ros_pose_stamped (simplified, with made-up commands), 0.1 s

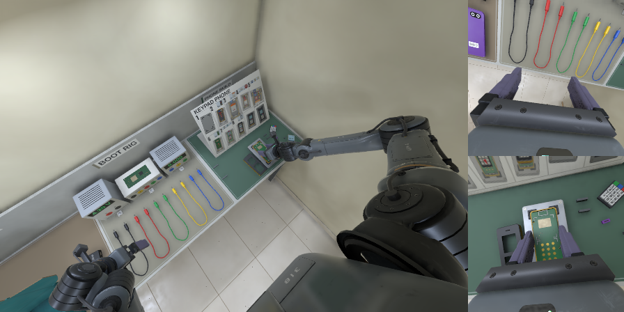R 422 -433 39, 59 0 -81, 1 -100 0, 50. L 370 269 227, 12 -10 -99, 9 -99 11, 94. Base. Head -40 66. Camera 206 -38 891, 31 -26 -91, -64 -77 0
right_pose: {position: {x: 0.4215, y: -0.4326, z: 0.0386}, orientation: {x: -0.951, y: -0.007, z: -0.308, w: 0.000}}
right_gripper: {position: 0.0502}
left_pose: {position: {x: 0.3702, y: 0.2694, z: 0.2272}, orientation: {x: 0.996, y: 0.046, z: 0.060, w: 0.054}}
left_gripper: {position: 0.0940}
base: {forward: 0.0000, left: 0.0000, turn_left: 0.000}
head: {pan: -0.693, tilt: 1.150}

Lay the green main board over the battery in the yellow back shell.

right_pose: {position: {x: 0.4217, y: -0.4324, z: 0.0389}, orientation: {x: -0.951, y: -0.006, z: -0.308, w: 0.000}}
right_gripper: {position: 0.0652}
left_pose: {position: {x: 0.3699, y: 0.2694, z: 0.2272}, orientation: {x: 0.996, y: 0.046, z: 0.060, w: 0.054}}
base: {forward: 0.0000, left: 0.0001, turn_left: 0.000}
